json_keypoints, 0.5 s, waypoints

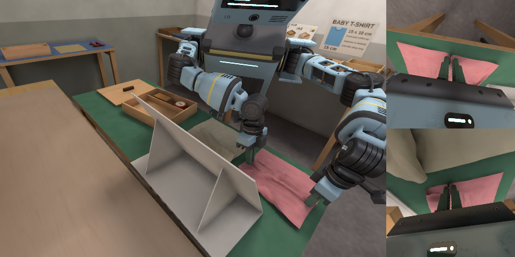R 538 118 795, 10 15 -98, -85 53 -1, 6. L 653 300 795, -9 -14 -99, 83 -56 0, 9. Base. Camera 1082 40 1286, -79 -20 -58, -28 96 5
{"right": {"points": [526.3, 100.7, 913.0, 549.3, 111.5, 795.0, 527.4, 125.3, 794.8]}, "left": {"points": [663.5, 317.1, 913.2, 664.8, 292.3, 794.9, 640.3, 308.7, 794.9]}, "base": [0.0, 0.0, 0.000]}

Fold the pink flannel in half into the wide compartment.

{"right": {"points": [527.0, 100.7, 907.2, 547.1, 112.2, 789.0, 530.2, 122.9, 788.9]}, "left": {"points": [664.8, 316.9, 909.3, 661.6, 295.5, 790.9, 645.0, 306.6, 791.0]}, "base": [0.0, 0.1, 0.000]}
